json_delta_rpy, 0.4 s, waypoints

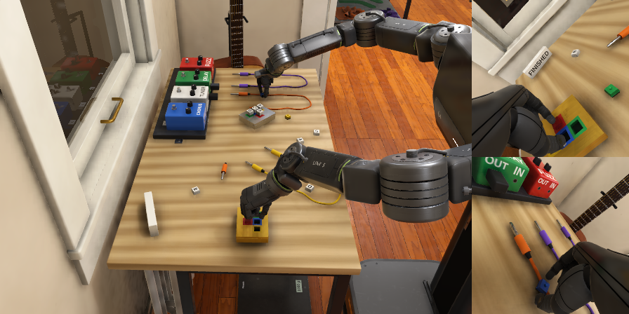R 550 -497 18, 0 -1 -100, 41 -91 0, 13, tips 13 21 104, 12 58 106, 5 37 62, -8 34 56, -18 33 50. L 576 128 47, 0 0 -100, -100 0 0, 11, tips 13 -23 105, 12 -56 106, 6 -37 60, -8 -34 53, -18 -33 48. Base. Camera 580 838 801, 4 -78 -63, -100 -4 -1

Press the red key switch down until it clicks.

{"right": {"position": {"x": 0.0, "y": -0.2, "z": -3.6}, "rotation": {"roll": 0.0, "pitch": -0.1, "yaw": 0.0}, "thumb": {"thumb_x": 0.1, "thumb_y": -0.1, "thumb_z": 0.0}, "index": {"index_x": -0.2, "index_y": -0.3, "index_z": 0.0}, "middle": {"middle_x": -0.1, "middle_y": 0.1, "middle_z": -0.6}, "little": {"little_x": 0.3, "little_y": 0.0, "little_z": -0.5}}, "left": {"position": {"x": -3.1, "y": 2.8, "z": -13.7}, "thumb": {"thumb_x": -0.1, "thumb_y": -0.2, "thumb_z": 0.0}, "index": {"index_x": -0.1, "index_y": 0.5, "index_z": -0.1}, "middle": {"middle_x": 0.0, "middle_y": -0.1, "middle_z": 0.8}, "ring": {"ring_x": 0.0, "ring_y": 0.1, "ring_z": 1.5}, "little": {"little_x": 0.5, "little_y": 0.5, "little_z": 1.2}}}
